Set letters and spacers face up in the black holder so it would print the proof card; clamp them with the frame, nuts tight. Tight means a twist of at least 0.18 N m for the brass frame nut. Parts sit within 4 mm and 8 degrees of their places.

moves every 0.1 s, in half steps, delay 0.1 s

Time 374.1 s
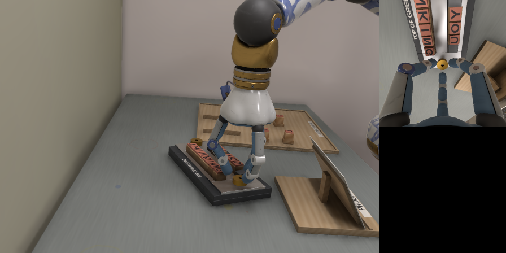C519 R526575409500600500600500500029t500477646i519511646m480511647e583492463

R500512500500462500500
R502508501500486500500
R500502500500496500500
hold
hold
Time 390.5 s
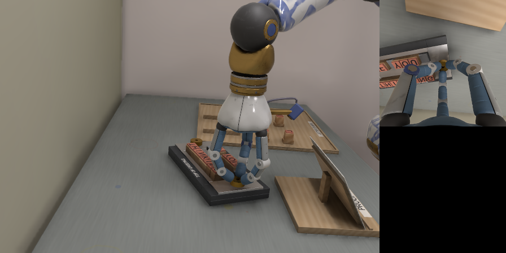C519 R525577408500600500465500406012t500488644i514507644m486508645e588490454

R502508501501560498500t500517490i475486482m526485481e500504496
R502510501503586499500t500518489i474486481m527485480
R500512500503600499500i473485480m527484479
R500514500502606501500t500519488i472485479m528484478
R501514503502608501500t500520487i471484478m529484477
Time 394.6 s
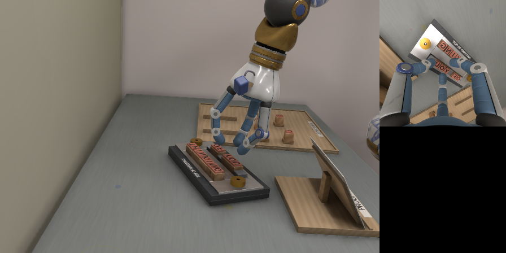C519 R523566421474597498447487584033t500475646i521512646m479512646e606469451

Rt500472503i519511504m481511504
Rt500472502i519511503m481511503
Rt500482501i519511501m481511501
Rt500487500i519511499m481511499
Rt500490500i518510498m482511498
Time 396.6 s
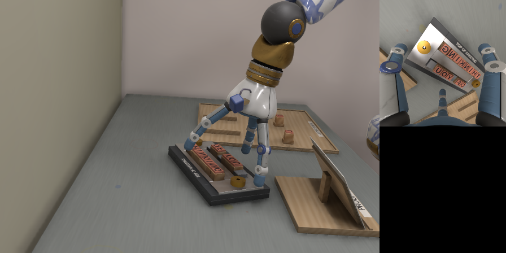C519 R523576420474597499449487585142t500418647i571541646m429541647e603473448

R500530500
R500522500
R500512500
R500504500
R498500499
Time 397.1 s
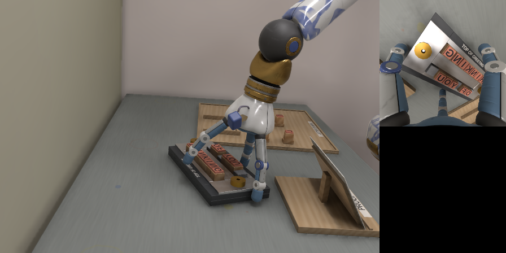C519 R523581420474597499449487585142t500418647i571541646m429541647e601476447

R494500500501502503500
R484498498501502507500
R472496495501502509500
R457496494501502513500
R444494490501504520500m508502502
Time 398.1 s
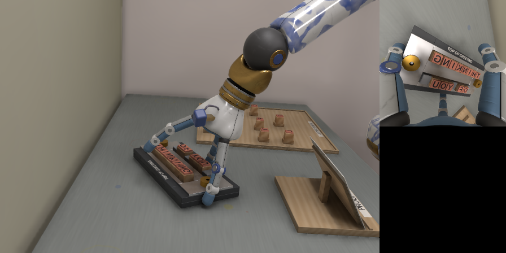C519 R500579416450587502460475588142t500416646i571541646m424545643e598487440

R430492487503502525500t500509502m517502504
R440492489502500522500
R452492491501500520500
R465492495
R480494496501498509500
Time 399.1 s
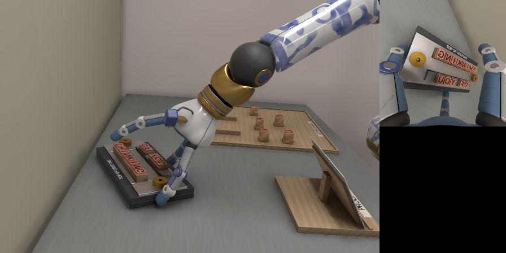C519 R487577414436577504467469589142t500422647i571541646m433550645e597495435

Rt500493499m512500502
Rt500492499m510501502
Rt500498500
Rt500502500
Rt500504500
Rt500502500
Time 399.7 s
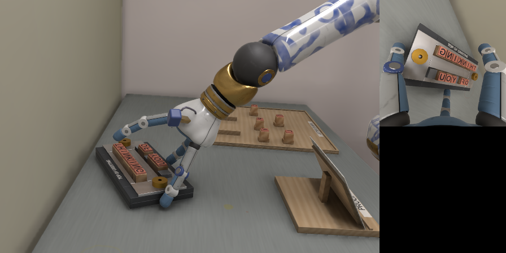C519 R488577414436577504467468589142t500416646i571541646m437550646e598495435

Rt500501500
Rt500504500i497498500m496491501
R498492499t500509500i492496500m493489501
R500482500t500512500i489494500
R500462500t500507501i490494500
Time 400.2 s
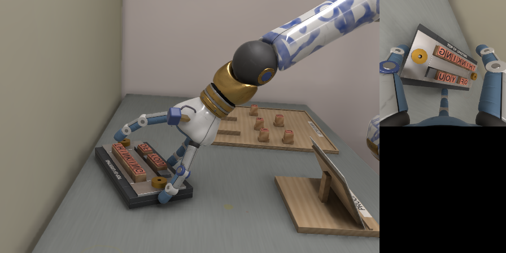C519 R488576414436577504467468589137t500424646i564537647m432541647e598494435

R503442503t500497501i490494500
R512438513503498499500i490494500
R527448524505494493500i490494500
R552468547510486487500i490494500
R574484569514480482500t500501500i496498500
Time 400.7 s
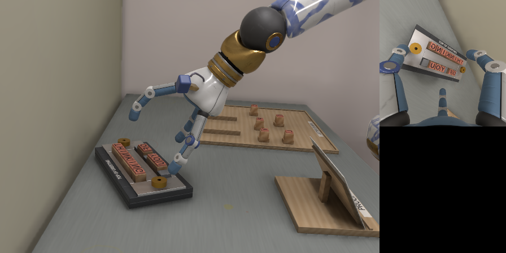C519 R493563419439579503461466586127t500421647i549528647m431540647e602481440

R590494582515476480500t500516502i486492499m518490504
R597498587515474478500t500504500i499499500m502499500
R600500590516472476500t500506499i497498500m504498499e531428579
R600500590514472476500t500506498m502499497
R600498590514472476500t500512499m507496498
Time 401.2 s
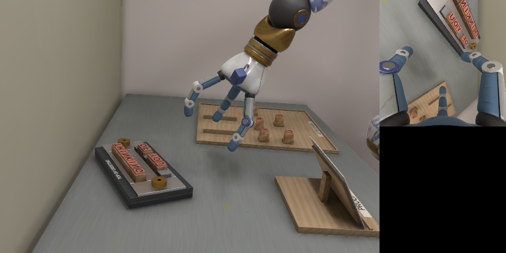C519 R518562442453588502436465568110t500431647i543524647m439535647e612461458

R600498590512472475500t500512500m509495500
R600500590512470475500t500512500m510494500
R600500590510470476500t500509500m511494500
R600500590508470475500t500507500m510494500
R598498589508470475500t500499500i493496499
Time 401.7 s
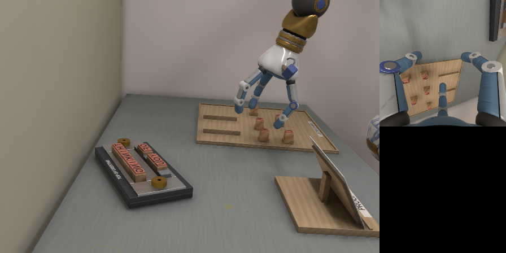C519 R545562465471596501414474545087t500448647i543524647m453527647e623449477

R598500589508470475500t500514499i477487495m521488497
R600500590505468476500t500499500i501501500m503499500
R598504589503468477500t500502500i503502501m502499500
R594510588503470477500i513507502m492504501
R585522578502474479500
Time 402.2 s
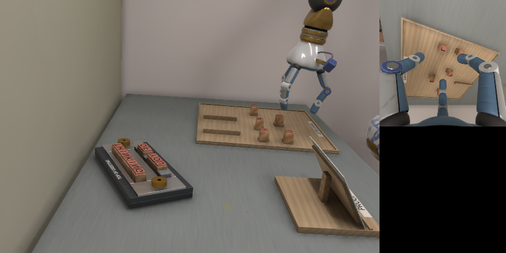C519 R571563489490599500402490517076t500451647i538522647m461523647e635445487

R573534566501476481500
R552538547502484486500
R533532531501490492500
R516520515
R506512507501498498500
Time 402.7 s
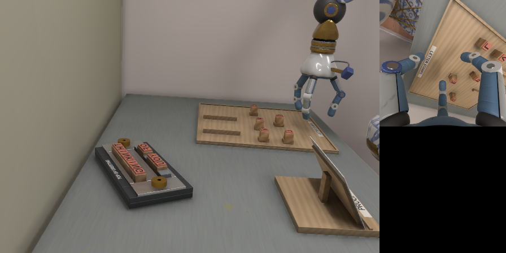C519 R583571500499600500400499503081t500451647i542524647m458524647e633445490

hold
hold
hold
B499500500
B490500500
B475500500
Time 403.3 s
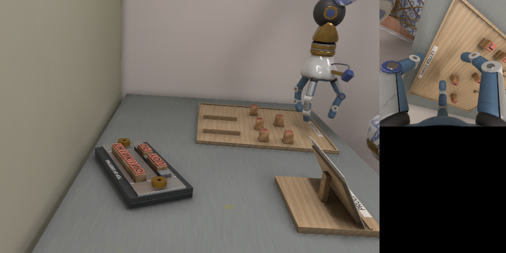C519 R584572500500600500400500503081t500451647i542524647m458524647e634445490

B461500500
B456500500
B462500500
B476500500
hold
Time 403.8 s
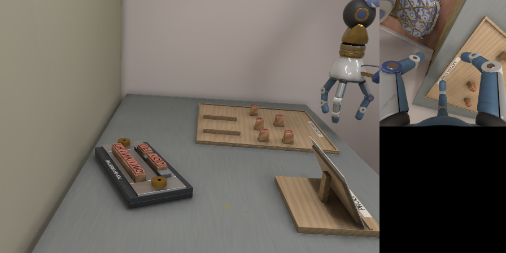C519 R603572500499600500400499503081t500451647i542524647m458524647e653445490

hold
hold
hold
hold
hold
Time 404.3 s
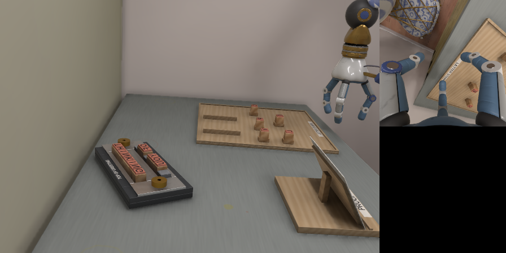C519 R603572500500600500400500503081t500451647i542524647m458524647e653445490

R500504500
R500510500
R501522498
R501532498
R502536501
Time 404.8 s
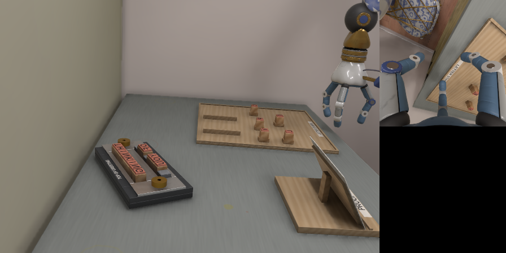C519 R603576500500600500400500503081t500451647i542524647m458524647e649447490

R502536501
R500532500
R500526500
R500516500
R500508500
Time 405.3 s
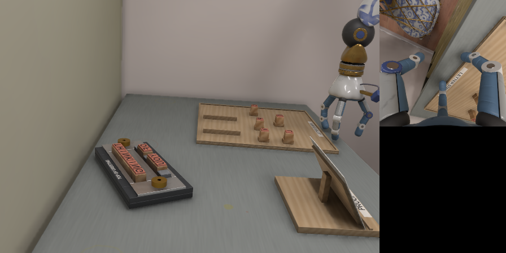C519 R603584500500600500400500503081t500451647i542524647m458524647e641450492

R495502502
R486500503
R474500507
R461500512
R448500516i500501500m500501500
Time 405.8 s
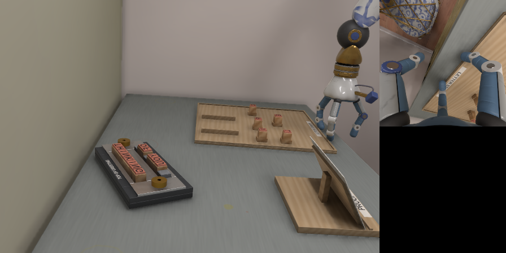C519 R598584502500600500400500503081t500451647i542523647m458523647e638452493

R439500518
R433500521i500502500m500502500
R431500522
R431500522
R431500522m499502500
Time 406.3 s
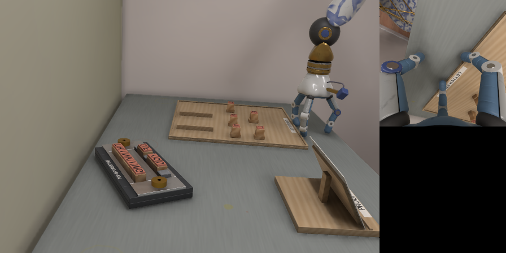C519 R581584507500600500400500503081t500451647i542524647m458524647e629457495

R432500520i500502500
R433500521
R439500518
R448500516
R461500510m499500500
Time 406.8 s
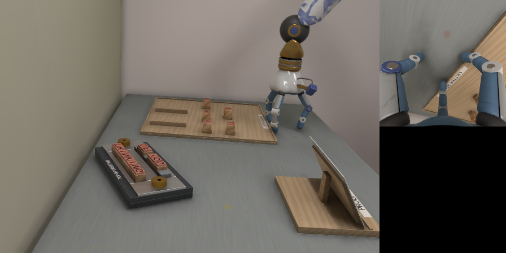C519 R564584512500600500400500503081t500451647i542525647m458525647e621465498

R475500507
Ri500501500
hold
R503500499
R505500498i499500500
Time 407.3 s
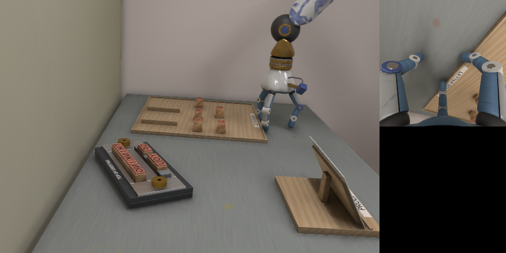C519 R561584513500600500400500503082t500451647i542525647m457525647e619466498

Ri500499500m501500500
hold
hold
R507492499t500494500i505502500m495503500
R516482498t500489500i510505500m490505500
R531458493t500484500i514508500m486508500
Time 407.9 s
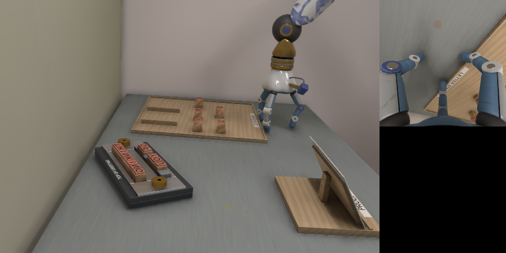C519 R563583512500600500400500503086t500448647i544525647m456526647e621464497

R542434491t500482500i516509500m484509500
R550416488t500484500i514508500m486508500
R551410486
R551410486
R550416488
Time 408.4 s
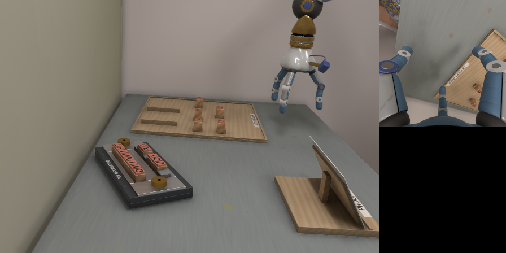C519 R574564509499600501400499503131t500426647i563536647m437537647e640451493

R545436490499500497500
R535458493
R521478496
R512492498
hold
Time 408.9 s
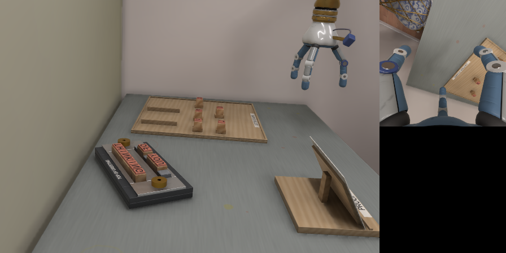C519 R584552507500600500400500503132t500425647i564537647m436537647e651446491

hold
R500500500
hold
hold
hold
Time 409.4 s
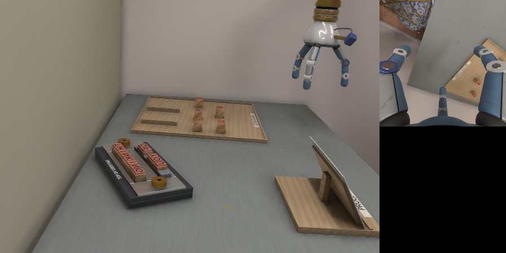C519 R584552507500600500400500503132t500425647i564537647m436537647e651446491

hold
hold
hold
hold
hold
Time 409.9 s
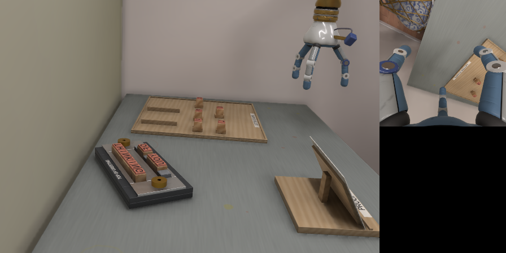C519 R584552507500600500400500503132t500425647i564537647m436537647e651446491

done
